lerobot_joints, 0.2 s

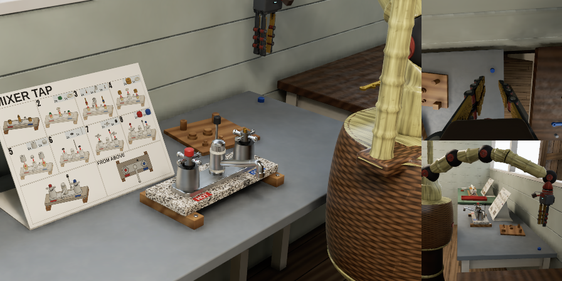R joints 17 59 11 41 0 69 -28, 814 -244 186, -1 1 -100, 18 -98 -1, 35. Torso joints 294. Base. Camera -808 1242 810, 72 -57 -40, -60 -80 4
{"j1.pos": 17.4, "j2.pos": 58.6, "j3.pos": 11.4, "j4.pos": 40.9, "j5.pos": 0.3, "j6.pos": 69.4, "j7.pos": -27.6, "grip.pos": 26, "t1.pos": 293.6, "forward.pos": 0.0, "left.pos": 0.0, "turn_left.pos": 0.0}

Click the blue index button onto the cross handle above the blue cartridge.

{"j1.pos": 17.5, "j2.pos": 61.6, "j3.pos": 12.9, "j4.pos": 40.4, "j5.pos": 0.0, "j6.pos": 64.8, "j7.pos": -27.6, "grip.pos": 26, "t1.pos": 293.7, "forward.pos": 0.0, "left.pos": 0.2, "turn_left.pos": 0.0}
